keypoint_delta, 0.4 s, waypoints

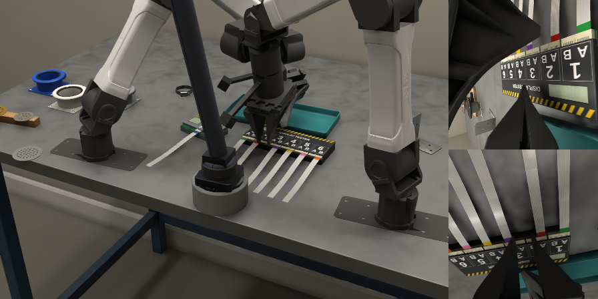R 65 610 1084, 12 97 22, -86 -1 51, 20. L 105 605 1140, 41 52 -75, -25 85 45, 0. Camera 647, -1 50 86, 100 2 0

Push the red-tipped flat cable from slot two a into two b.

R481509511497501501505502497 L469502524500498498499498498
